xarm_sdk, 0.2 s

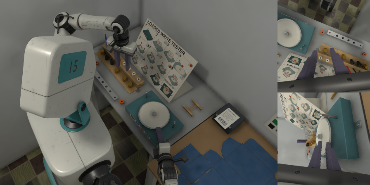R 407 -66 911, 41 83 -37, -16 -34 -93, 13. L 394 250 1098, 0 0 -100, -56 83 0, 40. Base. Camera 41 -422 1997, 31 46 -83, 85 -53 2
right.set_servo_cartesian([406.6, -66.2, 911.3, -111.9, -0.2, -26.2])
right.set_gripper_position(84)
left.set_servo_cartesian([393.8, 249.6, 1098.0, -179.9, -0.1, -145.7])
left.set_gripper_position(266)
base.move(0.0, 0.0, 0.0)

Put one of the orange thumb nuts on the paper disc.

right.set_servo_cartesian([404.7, -68.7, 921.3, -111.9, -0.2, -26.2])
left.set_servo_cartesian([392.5, 260.7, 1090.0, -180.3, -0.4, -146.2])
